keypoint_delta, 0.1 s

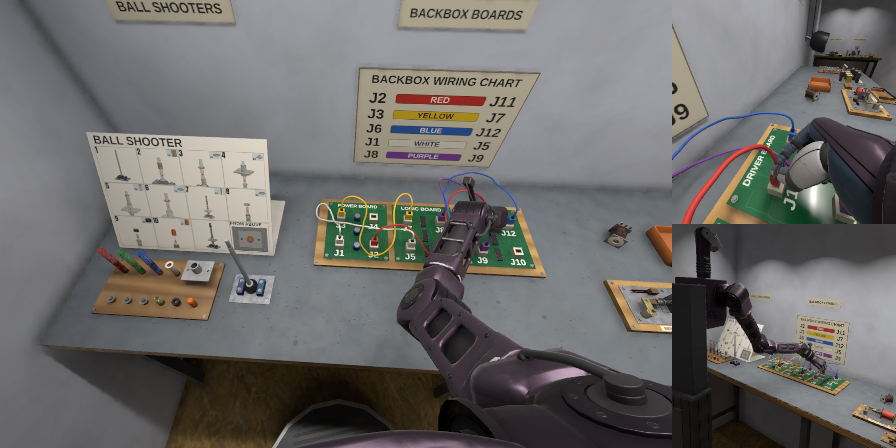R 384 630 494, 5 78 62, 100 0 -8, 0, tips 14 33 103, 15 46 105, 5 37 60, -8 34 54, -18 33 49. Base. Camera 1525, 0 81 59, 100 0 0

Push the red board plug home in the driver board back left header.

R499507501499501499499501499t501515494i502485493m500500497r500500499l501500499 B500500500
